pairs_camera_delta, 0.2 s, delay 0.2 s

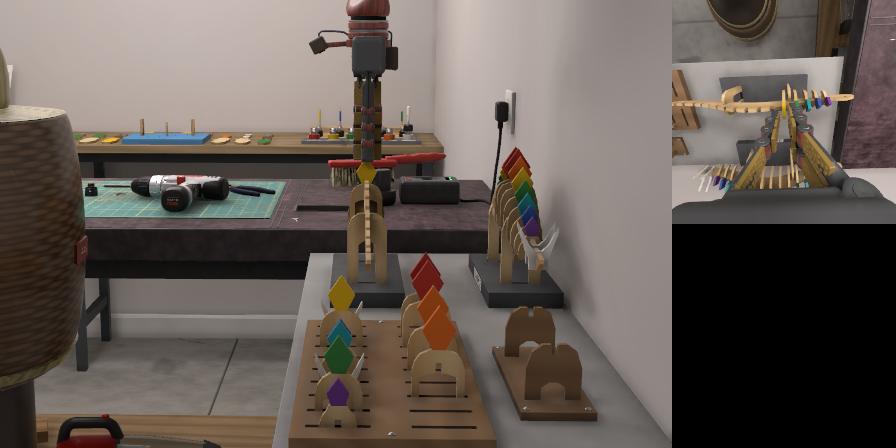R 51 -121 1603, 0 98 19, 1 -19 98, 13. Camera 382, 0 -98 -19

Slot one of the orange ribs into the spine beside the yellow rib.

position x=+6 y=-10 z=-69 rotation rx=-0.1 ry=+0.0 rz=+0.0 grip=+5
